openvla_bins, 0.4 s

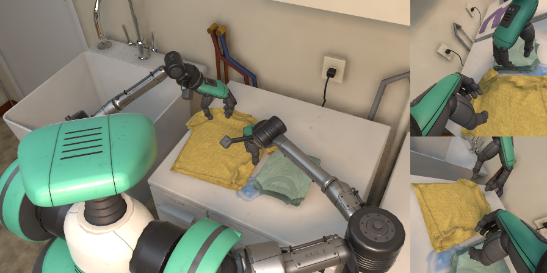R 136 52 1159, 9 68 72, -17 -70 69, 35, tips 15 22 124, 21 72 125, 4 72 126, -13 72 121, -28 74 109. L 41 -65 1224, 9 70 71, -98 18 -5, 36, tips 15 -22 124, 21 -72 125, 4 -72 125, -13 -73 122, -28 -74 109. Base. Camera 1831, -9 -69 -71

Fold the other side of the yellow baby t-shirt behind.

111 157 135 127 118 117 87 128 128 128 128 128 128 128 128 128 128 127 128 128 127 128 184 136 135 128 135 135 96 128 128 128 128 128 128 128 128 128 128 128 128 128 128 128 128 128 128
